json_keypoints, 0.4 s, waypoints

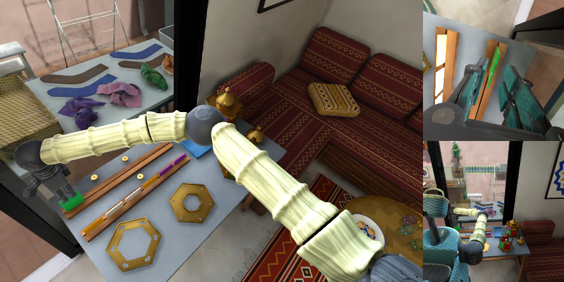R 831 165 136, 0 -1 -100, 99 13 0, 29. Base. Camera 278 83 948, 42 -48 -77, -63 -76 13
{"arm": {"points": [831.3, 165.4, 256.3, 807.0, 161.6, 136.3, 855.6, 167.8, 136.3]}, "base": [0.0, 0.0, 0.000]}

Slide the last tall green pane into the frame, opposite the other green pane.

{"arm": {"points": [831.3, 164.4, 218.3, 806.9, 160.6, 98.3, 855.6, 166.8, 98.3]}, "base": [0.0, 0.0, -0.001]}
